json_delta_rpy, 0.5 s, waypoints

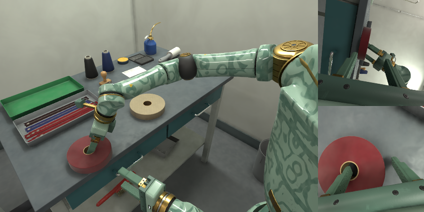R 702 -221 26, 44 3 -90, 5 -100 -1, 90. L 567 -59 40, 83 -56 1, 0 1 100, 60. Camera 466 271 556, 0 -80 -61, -100 0 0

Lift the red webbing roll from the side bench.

{"right": {"position": {"x": -20.8, "y": 22.0, "z": 13.8}, "rotation": {"roll": -0.3, "pitch": 0.4, "yaw": 0.2}, "grip": 0.82}, "left": {"position": {"x": 0.1, "y": 0.2, "z": 0.0}}}
